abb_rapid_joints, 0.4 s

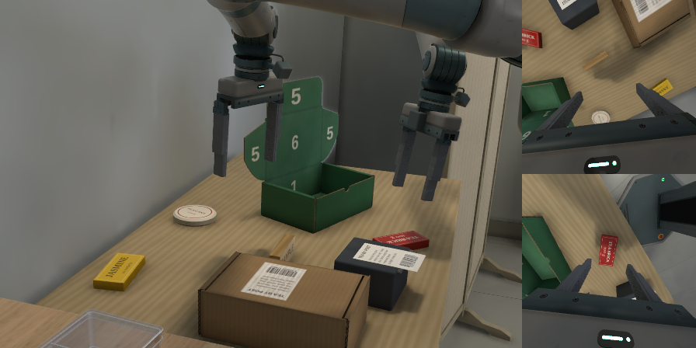R joints 97 7 -120 136 -117 61 -113, 338 26 134, 7 16 -98, -93 37 -1, 83. L joints 110 54 -124 116 -89 68 -122, 538 321 207, 6 -1 -100, 2 100 -1, 128. Torso joints 766. Base. Camera -279 1215 573, 63 -72 -31, -75 -66 3
T_ROB_R: MoveAbsJ [96.7,7.5,-119.5,136.4,-117.2,61.5,-112.7], vmax, fine, tool0;
T_ROB_R: g_MoveTo 83.4;
T_ROB_L: MoveAbsJ [110.2,54.3,-123.6,116.2,-89.3,67.9,-122.1], vmax, fine, tool0;
T_ROB_L: g_MoveTo 128.0;
Set_torso [765.5];
Set_base [0.0,0.0,0.0];

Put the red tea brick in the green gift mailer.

T_ROB_R: MoveAbsJ [96.7,7.3,-119.4,136.8,-117.4,61.8,-112.1], vmax, fine, tool0;
T_ROB_L: MoveAbsJ [110.5,54.6,-123.6,116.9,-89.5,68.1,-121.7], vmax, fine, tool0;
Set_base [3.2,0.0,0.0];
